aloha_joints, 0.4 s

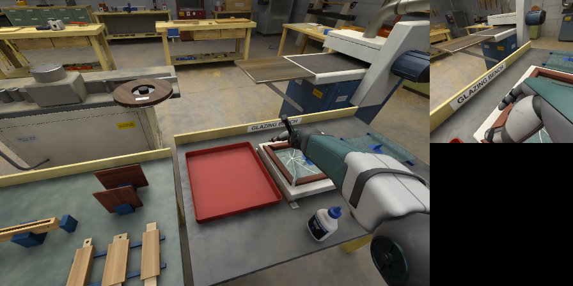R joints -50 32 85 14 67, 496 575 136, -14 70 -70, 99 3 -16, 24, tips 15 20 125, 15 74 125, 6 43 74. Torso joints 485. Base. Head 59 43. Camera -17 244 622, 38 62 -68, 85 -52 0
[-0.871, 0.557, 1.480, 0.250, 1.167, 0.25, 0.015, 0.020, 0.125, 0.015, 0.074, 0.125, 0.006, 0.043, 0.074, 0.485, 0.000, 0.000, 0.000, 1.024, 0.750]

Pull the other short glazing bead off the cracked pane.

[-0.728, 0.600, 1.460, 0.177, 1.063, 0.25, 0.015, 0.020, 0.125, 0.015, 0.075, 0.125, 0.006, 0.044, 0.074, 0.485, 0.000, 0.000, 0.000, 1.024, 0.750]
